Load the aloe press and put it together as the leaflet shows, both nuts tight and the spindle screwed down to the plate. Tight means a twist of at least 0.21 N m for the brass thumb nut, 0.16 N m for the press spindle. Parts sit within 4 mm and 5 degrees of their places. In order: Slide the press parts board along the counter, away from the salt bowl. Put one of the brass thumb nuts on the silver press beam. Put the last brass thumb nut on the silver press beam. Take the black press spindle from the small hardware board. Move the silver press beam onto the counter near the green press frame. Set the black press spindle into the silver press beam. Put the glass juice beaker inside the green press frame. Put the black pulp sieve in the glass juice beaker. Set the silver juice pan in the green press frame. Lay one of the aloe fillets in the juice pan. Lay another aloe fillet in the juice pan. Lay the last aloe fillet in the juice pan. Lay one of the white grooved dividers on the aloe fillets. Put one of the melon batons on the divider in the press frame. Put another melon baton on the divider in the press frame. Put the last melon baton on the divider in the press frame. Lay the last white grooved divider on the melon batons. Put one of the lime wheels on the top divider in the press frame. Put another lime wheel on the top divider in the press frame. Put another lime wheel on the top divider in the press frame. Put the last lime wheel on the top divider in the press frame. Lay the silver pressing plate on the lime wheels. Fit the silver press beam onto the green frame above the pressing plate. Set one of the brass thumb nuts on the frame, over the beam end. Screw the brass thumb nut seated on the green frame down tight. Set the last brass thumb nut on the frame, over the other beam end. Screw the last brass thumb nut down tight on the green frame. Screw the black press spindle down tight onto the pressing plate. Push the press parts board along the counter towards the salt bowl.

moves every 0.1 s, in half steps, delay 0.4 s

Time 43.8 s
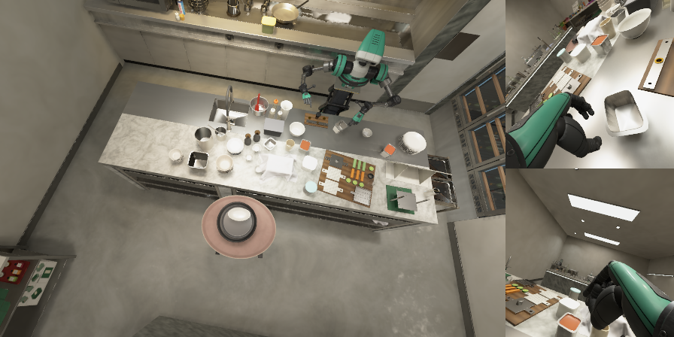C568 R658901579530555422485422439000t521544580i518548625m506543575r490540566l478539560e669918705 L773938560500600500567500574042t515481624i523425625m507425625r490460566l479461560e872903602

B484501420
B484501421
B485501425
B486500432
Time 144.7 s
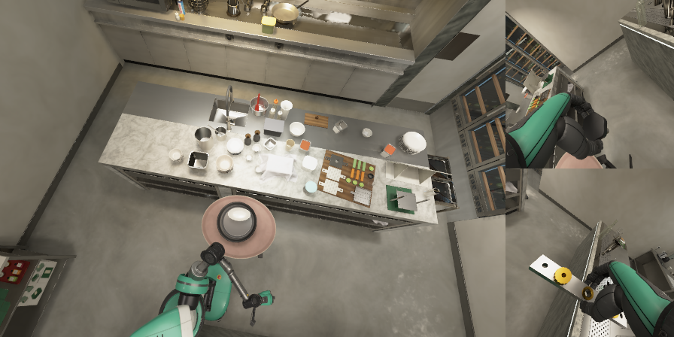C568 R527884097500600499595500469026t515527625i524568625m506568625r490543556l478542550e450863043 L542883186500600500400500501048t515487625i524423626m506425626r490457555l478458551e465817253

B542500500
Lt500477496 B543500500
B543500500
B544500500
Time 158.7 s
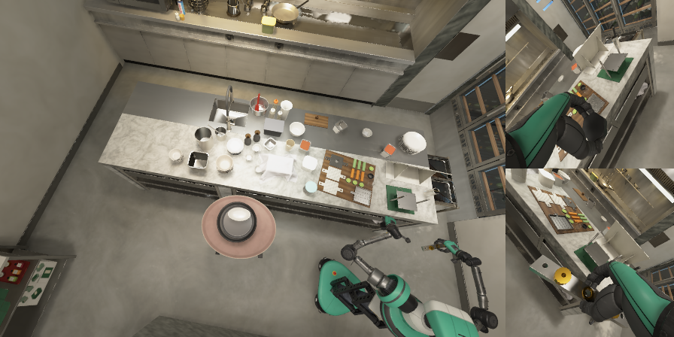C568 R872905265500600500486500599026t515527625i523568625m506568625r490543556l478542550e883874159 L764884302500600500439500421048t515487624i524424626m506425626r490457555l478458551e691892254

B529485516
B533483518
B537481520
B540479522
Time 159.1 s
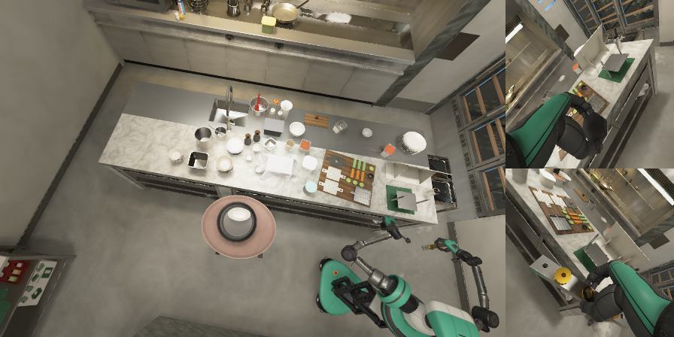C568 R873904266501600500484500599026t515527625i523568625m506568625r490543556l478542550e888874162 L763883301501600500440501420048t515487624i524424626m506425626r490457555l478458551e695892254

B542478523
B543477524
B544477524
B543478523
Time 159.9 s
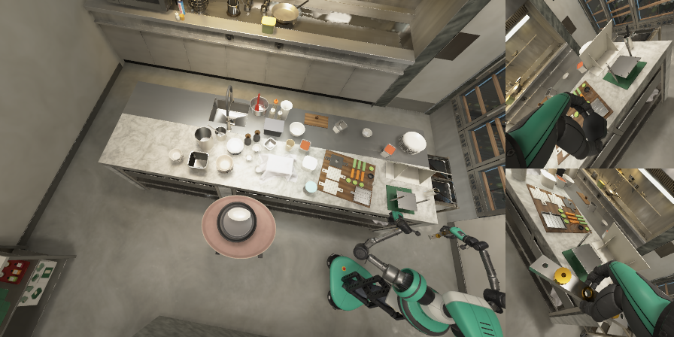C568 R894905290500600500473500596026t515527625i523568625m506568625r490543556l478542550e918874187 L781884312500600500450500413048t515487624i524424626m506425626r490457555l478458551e716892256

B524487513
B519490510
B513493507
B507496504
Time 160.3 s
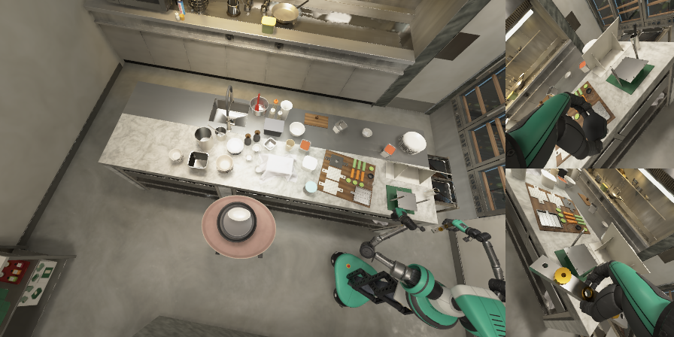C568 R903905303500600500467500595026t515527625i523568625m506568625r490543556l478542550e933874201 L789884319500600500455500411048t515487624i524424626m506425626r490457555l478458551e727892258

B504497503
B507494505
B513488509
B521482513
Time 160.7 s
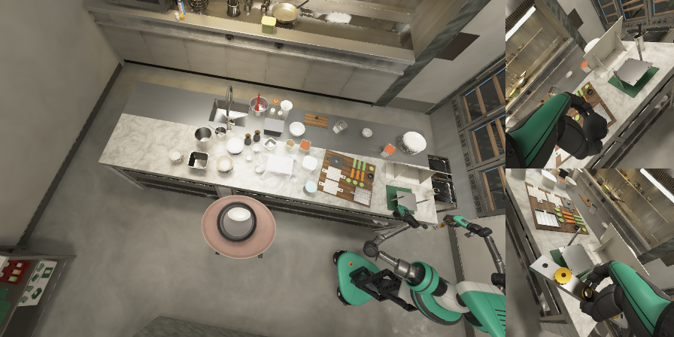C568 R907905310500600500465500594026t515527625i523568625m506568625r490543556l478542550e940874209 L793884322500600500458500409048t515487624i524424626m506425626r490457555l478458551e733892260

B527477516
B533472520
B536468523
B540466525
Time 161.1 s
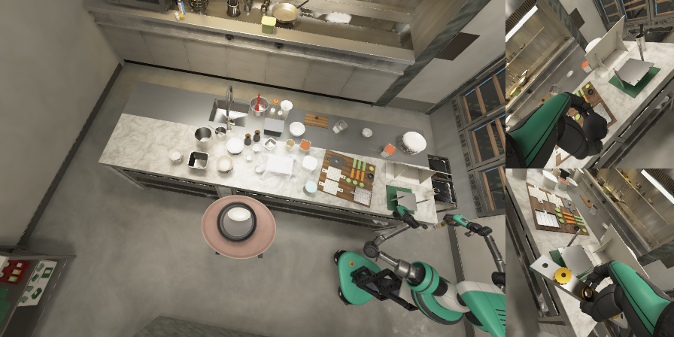C568 R907904311501600500463500593026t515527625i523568625m506568625r490543556l478542550e944874212 L793884322501600500459501409048t515487624i524424626m506425626r490457555l478458551e736892259

B542464526
B543464527
B542464527
B540466526
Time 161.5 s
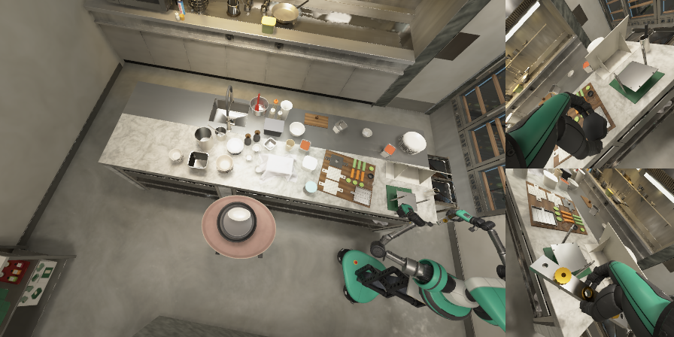C568 R918905321500600500458500591026t515527625i523568625m506568625r490543556l478542550e958874223 L803884325500600500464500407048t515487624i524424626m506425626r490457555l478458551e747892259

B538467524
B533471521
B528476518
B522481514
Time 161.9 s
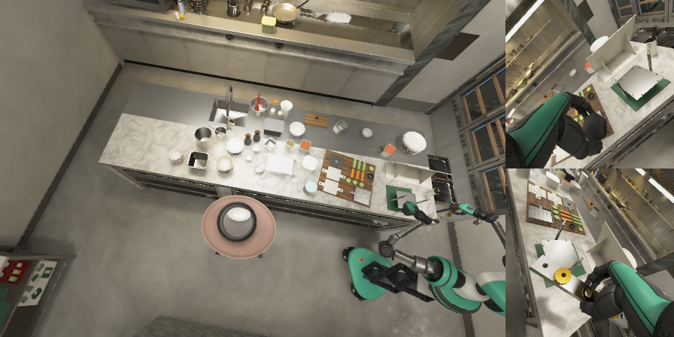C568 R928905334500600500452500588026t515527625i523568625m506568625r490543556l478542550e976874239 L814884330500600500471500404048t515487624i524424626m506425626r490457555l478458551e763892260

B516486510
B508493505
hold
hold
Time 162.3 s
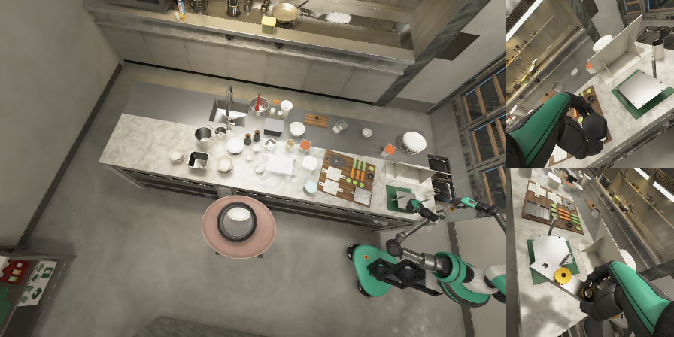C568 R937905346500600500446500584026t515527625i523568625m506568625r490543556l478542550e990874253 L823884334500600500477500403048t515487624i524424626m506425626r490457555l478458551e776892261

hold
hold
hold
R504500500
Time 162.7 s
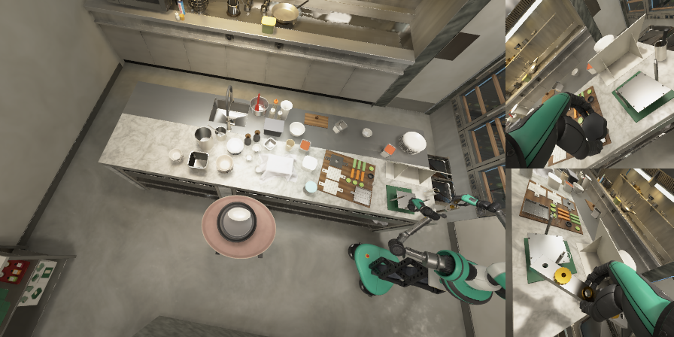C568 R939905349500600500445500583026t515527625i523568625m506568625r490543556l478542550e994874258 L825884336500600500479500402048t515487624i524424626m506425626r490457555l478458551e780891262

R495510492
R485524483
R487548483
R495568492500500502500
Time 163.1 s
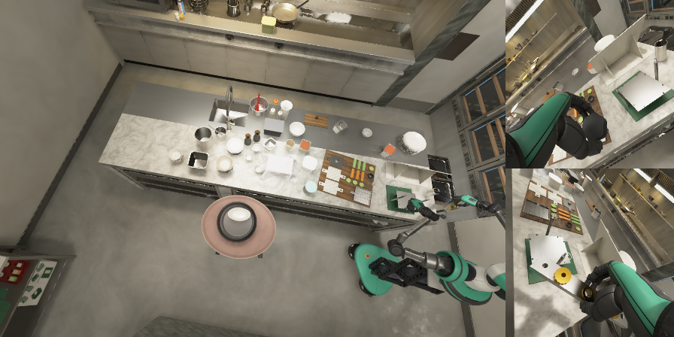C568 R938905349500600500445500583026t515527625i523568625m506568625r490543556l478542550e994874258 L824884335500600500479500402048t515487624i524424626m506425626r490457555l478458551e780892262

R500584498
R502588500
R502588500
R500586498e497532494
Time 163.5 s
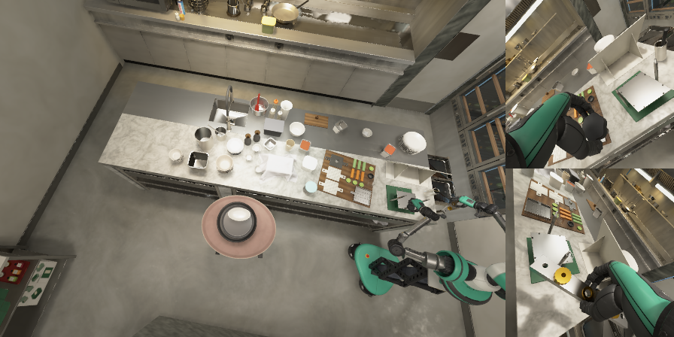C568 R937910347500600500445500583026t515527625i523568625m506568625r490543556l478542550e995877257 L824884335500600500479500402048t515487624i524424626m506425626r490457555l478458551e780892262

R498586496e494530496
R498586498e492530495
R500588498
R500586498
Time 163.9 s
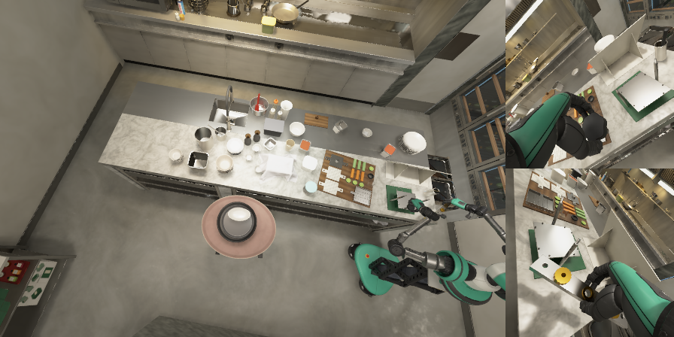C568 R937928347500600500445500583026t515527625i523568625m506568625r490543556l478542550e995885255 L825884336500600500479500402048t515487624i524424626m506425626r490457555l478458551e780892262

R500584498
R498576500
R500558498 Li500511498m499512496
R500538498i499483494m499484494
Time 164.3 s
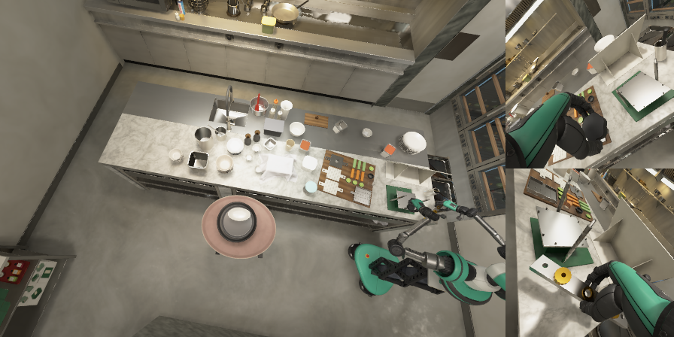C568 R936946347500600500445500583026t515527625i523568625m506568625r490543556l478542550e993891254 L824884335500600500479500402048t515487624i524424626m506425626r490457555l478458551e780892262

R500518498
hold
hold
hold
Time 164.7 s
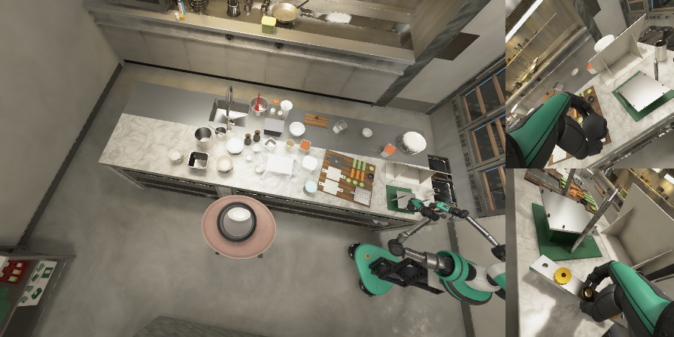C568 R936962347499600500445500583026t515527625i523568625m506568625r490543556l478542550e989898254 L825884336500600500479500402048t515487624i524424626m506425626r490457555l478458551e780892262

hold
R500512502498500498500
R502526502
R502534502498502496500
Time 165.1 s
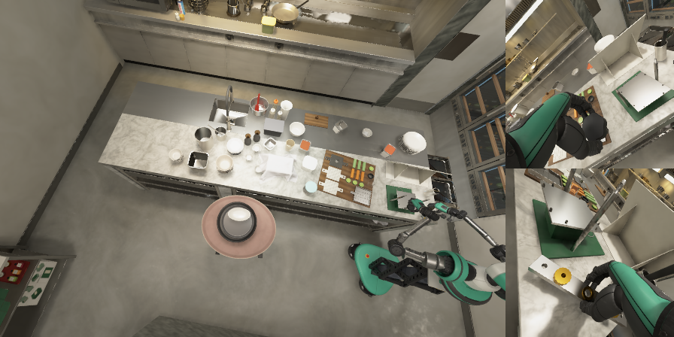C568 R936965347499600500445500583026t515527625i525568625m506568625r490543556l478542550e989900253 L825884335500600500479500402048t515487624i525424626m505426626r490457555l478458551e780892262

R502528502
R500516502
hold
hold
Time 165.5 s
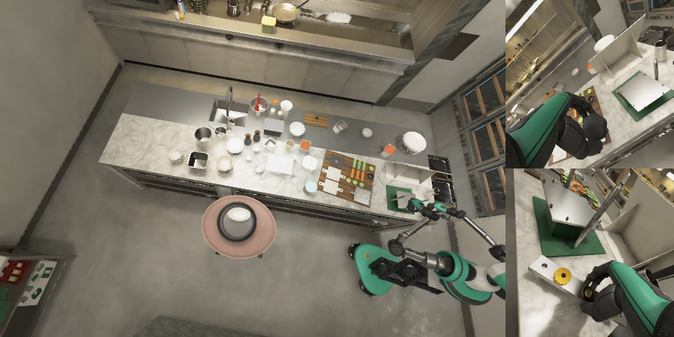C568 R937968347500600499445501583026t515527625i525568625m506568625r490543556l478542550e987901254 L825884335500600500479500402048t515487624i525424626m505426626r490457555l478458551e780892262

R500496498
hold
R500500498
R500502500
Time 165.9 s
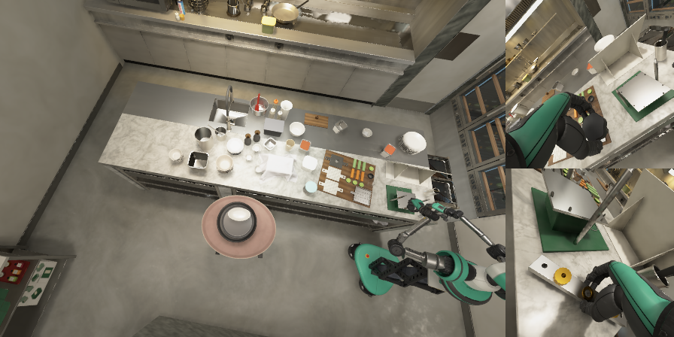C568 R937972347502600499446502584026t515527625i525568625m506568625r490543556l478542550e985902254 L825884335500600500479500402048t515487624i525424626m505426626r490457555l478458551e780892262

R500506500
R500508500
R502508498
R500508498
R500506498
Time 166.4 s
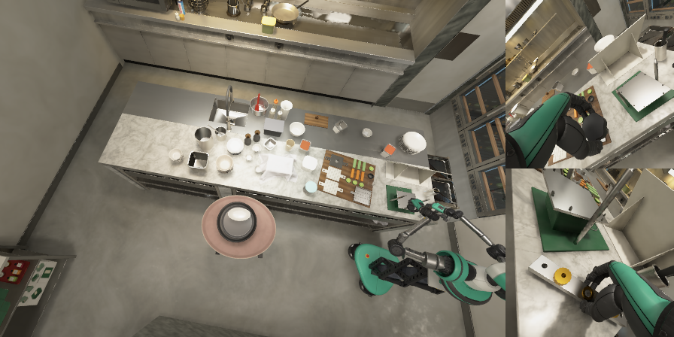C568 R937973347502600499446502584026t515527625i525568625m506568625r490543556l478542550e985902254 L825884335500600500479500402048t515487624i525424626m505426626r490457555l478458551e780892262

R500506498
R500506500
R500508500t505534486 Lt503477496i498511497
R500496498
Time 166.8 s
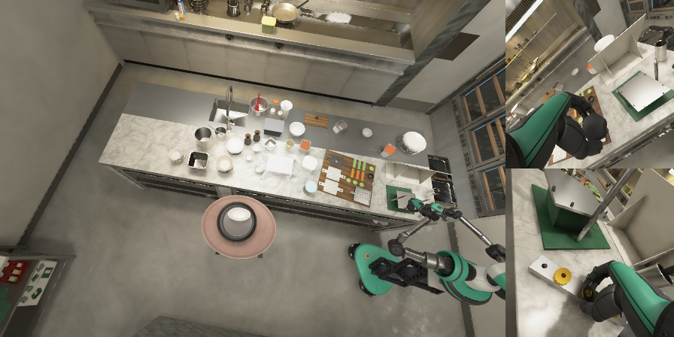C568 R937975347502600499446502584026t515527625i525568625m506568625r490543556l478542550e984903254 L825884335500600500479500402048t515487624i525424626m505426626r490457555l478458551e780892262

R500496498
hold
Lt500477496
hold
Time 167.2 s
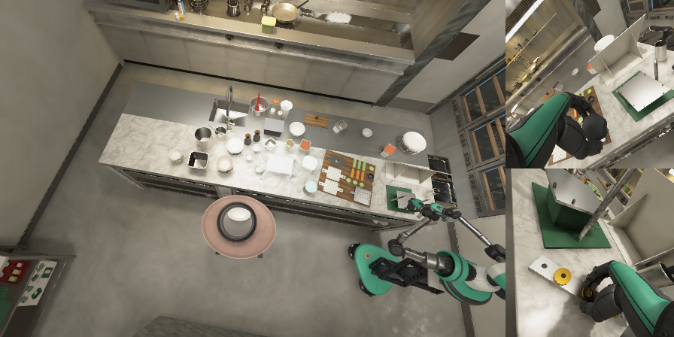C568 R937976347502600499446501584026t515527625i525567625m506568625r490543556l478542550e983904254 L825884335500600500479500402048t515487625i525424625m505426625r490457555l478458551e780892262

hold
R500500500t504529490i497487496m499487495
Rt501511498i499495499m500495499
Rt500499500i501500500m500501500
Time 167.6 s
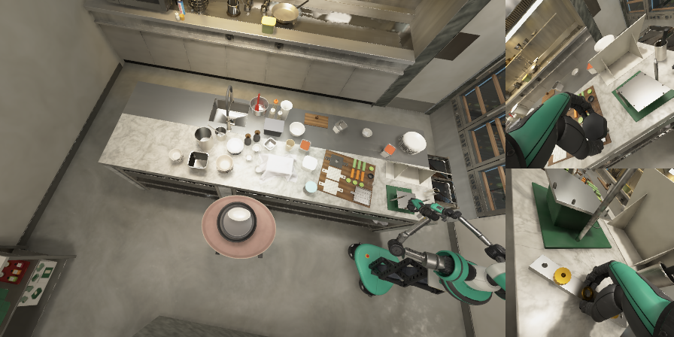C568 R937976347502600499446502584026t515527625i525567625m506568625r490543556l478542550e984904254 L825884336500600500479500402048t516488625i524424625m505426625r490457555l478458551e780892262

Rt500499500i501501500m500501500
R500500498t500499500i500502500m500502500
Rt500499500i500502500m500502500
Rt500495499i500505500m500505500r500499501l500500501
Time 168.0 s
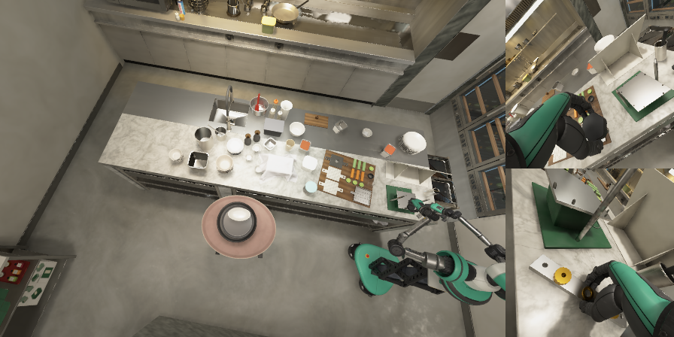C568 R937976347502600499446502584027t515526625i524568625m506568625r490543556l478542550e983904254 L824884335500600500479500402048t516488625i524424625m505426625r490457555l478458551e780892262

Rt500492499i499507500m500506500r500498503l500498504
Rt500495500m500505500r500497505l501497504 Lt499477496m501511496
Rt500498500i499501500m500503500r500499506l500499503
Rm500502500l500500502
Rm500502500r500500504
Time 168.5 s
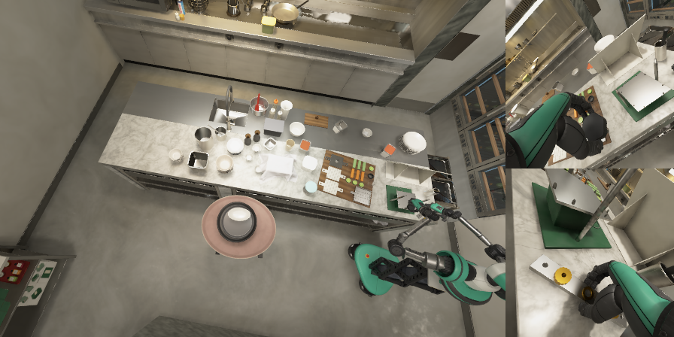C568 R937976347502600499446502584036t515521625i525573625m506573625r490542557l478542551e983904254 L825884335500600500479500402048t516488625i524424625m505426625r490457555l478458551e780892262

Rr500500502l501500502
Rr500500502
Rl500500502 Lt503477497i498511499
Rl500500502
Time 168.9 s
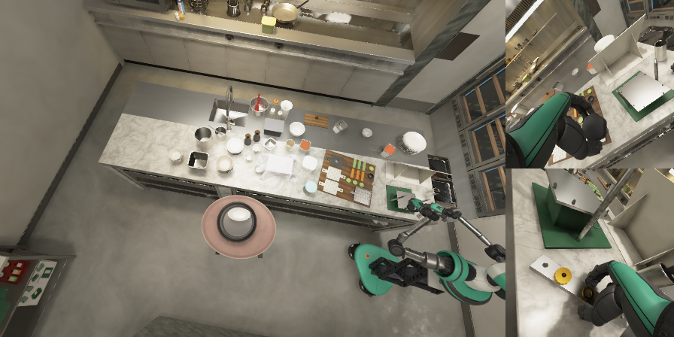C568 R937976347502600499446502584043t515518624i524576625m506577625r490541563l478540555e983904254 L824884335500600500479500402048t513487624i524424625m506425625r490457555l478458551e780892262

R500490500
R500472500
R502448498m500499500
R508424495500502500500m500498500l501499501
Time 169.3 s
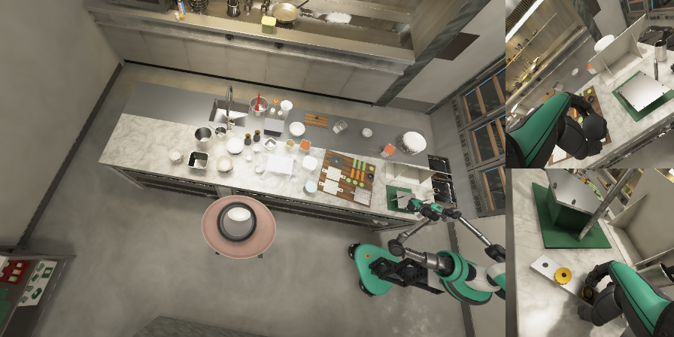C568 R937976347502600499446502584043t515518624i524576625m506578625r490541565l478540557e983904254 L825884335500600500479500402048t514487624i524424625m506425625r490457555l478458551e780892262

R523414486500508500500m500498500
R547416470500522500500
R568424455498532500500
R576428450500536502500e573464446
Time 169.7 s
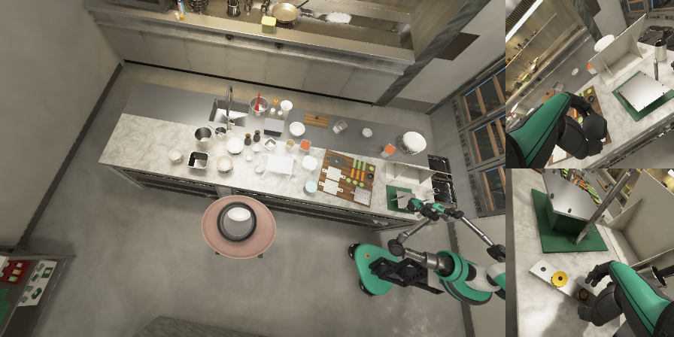C568 R937969347502600499446502584043t515518624i524576625m506577625r490541566l478540559e985902254 L824884335500600500479500402048t515488625i524424625m506426625r490457555l478458551e780892262

R578430450500536502500
R579432448498536500500
R578430450498536500500
R578432450498536500500
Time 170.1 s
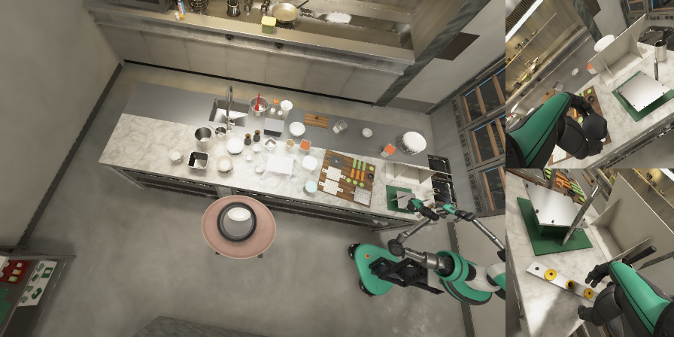C568 R947953341502600499460501592043t515518624i524576625m506576625r490541566l479539560e997896248 L824884335500600500479500402048t515488625i524424625m506426625r490457555l478458551e780892262

R578432450500536500500
R579432448498536500500
R579430448498536500500
R580430450498538502500
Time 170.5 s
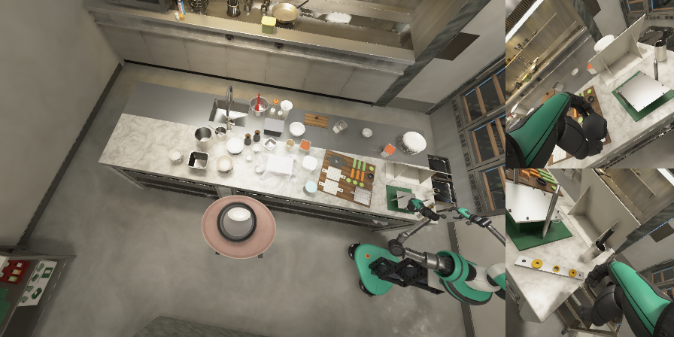C568 R963939331501600500484500599043t515518624i524576625m506576625r490541566l479539560e999890235 L825884335500600500479500402048t515488625i524424625m506426625r490457555l478458551e780892262

R578432450500538502500
R578430450500536500500e519460445
R578430450498536500500
R580430450498536500500
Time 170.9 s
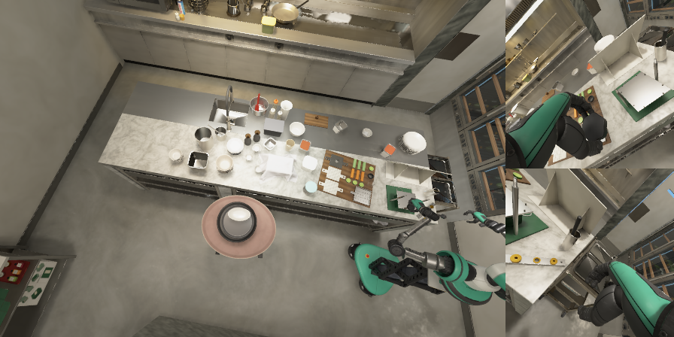C568 R978925321501600500509500600043t515518624i524576625m506576625r490541566l479539560e999883223 L825884335500600500479500402048t515488625i524424625m506426625r490457555l478458551e780892262

R580432450498536500500
R580430450498536500500
R576434452498534500500
R570438456500532500500
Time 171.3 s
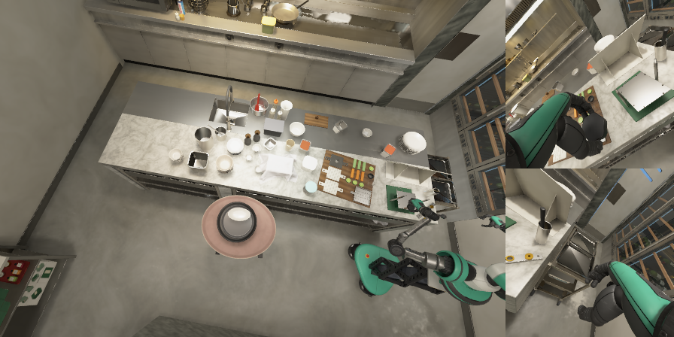C568 R994911311500600500534500594043t515518624i524576625m506576625r490541566l479539560e999876211 L825884335500600500479500402048t515488625i524424625m506426625r490457555l478458551e780892262

R557448463500528500500
R542462473500520500500
R527476484498512500500
R515490493498506500500
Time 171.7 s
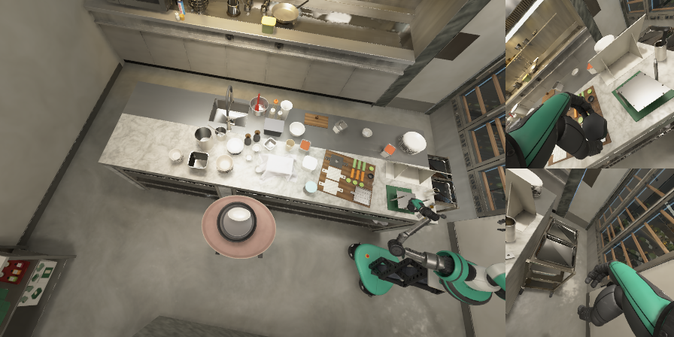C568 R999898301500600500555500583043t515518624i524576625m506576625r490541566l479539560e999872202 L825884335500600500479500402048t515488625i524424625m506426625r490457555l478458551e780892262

R504496498
hold
hold
Le506510504
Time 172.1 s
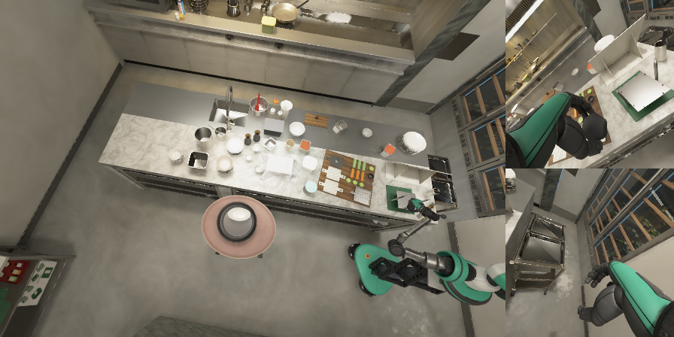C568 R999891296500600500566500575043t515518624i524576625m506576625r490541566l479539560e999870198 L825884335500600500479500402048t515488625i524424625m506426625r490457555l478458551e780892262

Le517520517
Le528536526
Le535544533
R500500500 Lt502477496m500511497e541544536
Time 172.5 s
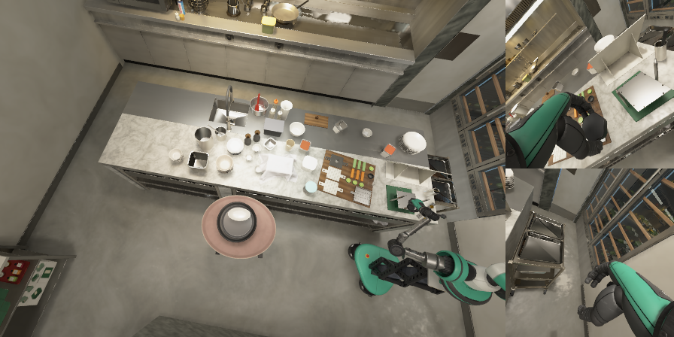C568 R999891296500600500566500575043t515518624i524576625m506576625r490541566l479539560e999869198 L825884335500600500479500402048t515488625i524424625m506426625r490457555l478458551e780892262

L502500500e547542538
L502498500e547538536
Le534524525
hold
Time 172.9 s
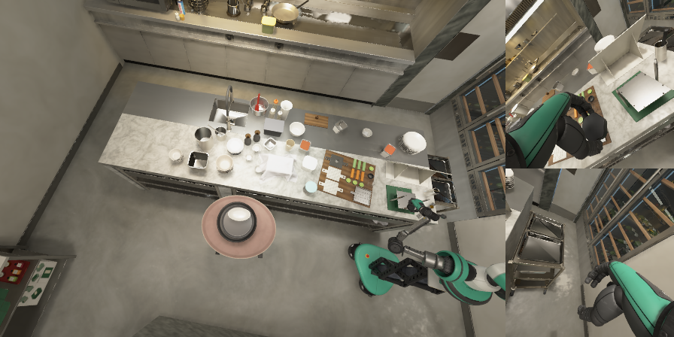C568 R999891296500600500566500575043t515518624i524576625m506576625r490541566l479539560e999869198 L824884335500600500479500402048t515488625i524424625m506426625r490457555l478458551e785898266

L500498498
hold
hold
hold
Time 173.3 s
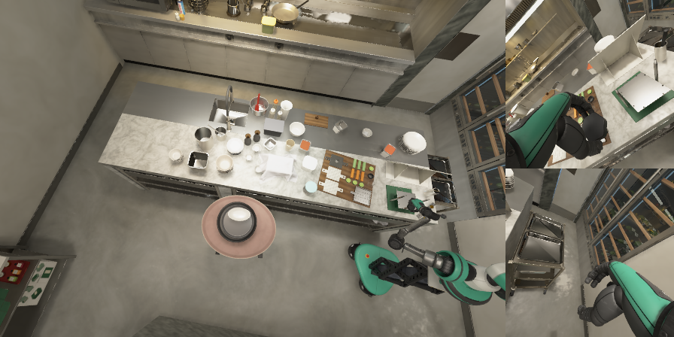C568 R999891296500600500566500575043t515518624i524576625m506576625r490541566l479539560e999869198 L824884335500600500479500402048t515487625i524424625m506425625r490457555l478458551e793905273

L517502509500502500500e490488499
L538504521e478470498
L563510535500504500500e466444499
L581510545500506500500e465424507
L597508546500506500500e491434531
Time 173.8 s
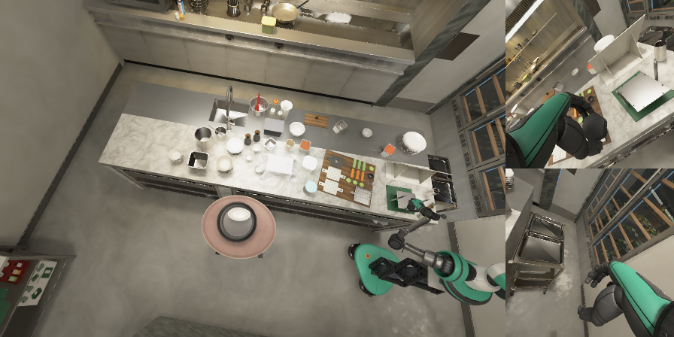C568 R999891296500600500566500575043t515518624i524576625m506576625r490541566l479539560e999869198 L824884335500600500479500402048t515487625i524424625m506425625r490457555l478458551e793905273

L605500545502506498500e531466559
L613490537502506498500e566496578
L620480530502508498500
L620472524502508498500e584486575
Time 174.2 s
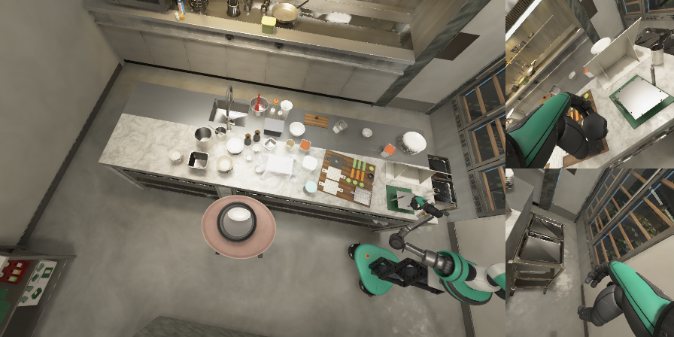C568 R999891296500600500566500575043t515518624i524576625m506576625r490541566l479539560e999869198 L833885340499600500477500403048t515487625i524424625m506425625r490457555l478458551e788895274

L619468520502506498500e579472565
L615468516502506498500e582470557
L615470512502506498500
L616470506502506500500e585468543
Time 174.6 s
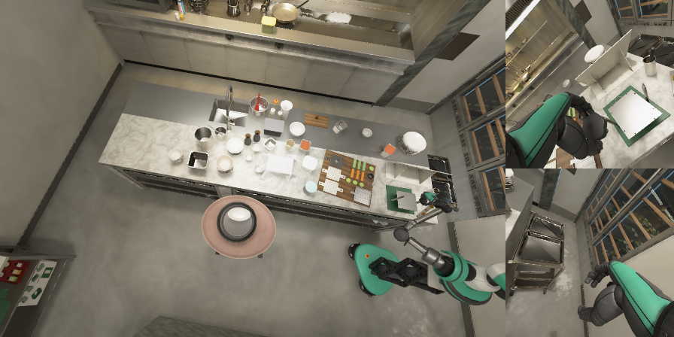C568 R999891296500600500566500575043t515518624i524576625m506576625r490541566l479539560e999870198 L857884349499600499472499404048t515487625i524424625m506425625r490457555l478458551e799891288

L616470502502506500500e579454537
L615468497502508498500
L613472491500508498500
L613490487500508498500
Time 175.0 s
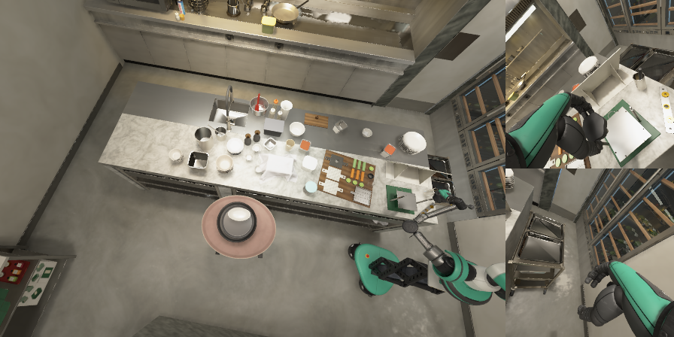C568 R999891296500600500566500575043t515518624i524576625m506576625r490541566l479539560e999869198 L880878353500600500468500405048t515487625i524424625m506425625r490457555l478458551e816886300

L610514485500508500500
L593550488502506500500
L573578488502504498500
L551602490
